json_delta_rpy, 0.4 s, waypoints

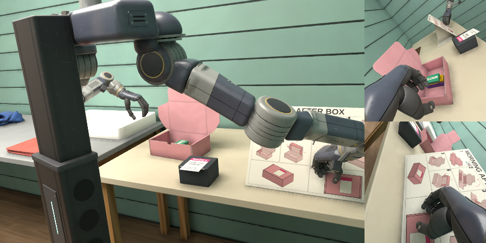R 493 -476 75, 38 8 -92, 21 96 17, 30, tips 15 24 125, 21 69 125, 4 69 126, -12 70 122, -27 72 109. L 435 380 196, 7 -24 -97, -50 83 -24, 35, tips 15 -22 124, 21 -72 125, 4 -72 125, -12 -72 121, -27 -74 109. Base. Camera -463 -807 532, 68 68 -25, 69 -72 -8

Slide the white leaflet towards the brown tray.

{"right": {"position": {"x": 3.1, "y": 1.3, "z": 0.0}, "rotation": {"roll": 0.0, "pitch": 0.1, "yaw": -0.5}, "thumb": {"thumb_x": 0.0, "thumb_y": 0.3, "thumb_z": -0.5}, "index": {"index_x": 0.8, "index_y": 0.4, "index_z": 0.5}, "ring": {"ring_x": 0.0, "ring_y": 0.2, "ring_z": 0.3}, "little": {"little_x": -0.1, "little_y": 0.4, "little_z": 0.0}}, "left": {"position": {"x": -0.1, "y": 0.0, "z": 0.1}, "thumb": {"thumb_x": 0.0, "thumb_y": 0.2, "thumb_z": 0.0}, "index": {"index_x": 0.0, "index_y": -0.1, "index_z": 0.0}, "middle": {"middle_x": 0.0, "middle_y": 0.3, "middle_z": -0.1}, "ring": {"ring_x": 0.1, "ring_y": 0.0, "ring_z": 0.2}, "little": {"little_x": 0.3, "little_y": 0.0, "little_z": 0.0}}, "base": {"forward": 0.1, "left": 0.0, "turn_left": 0.0}}
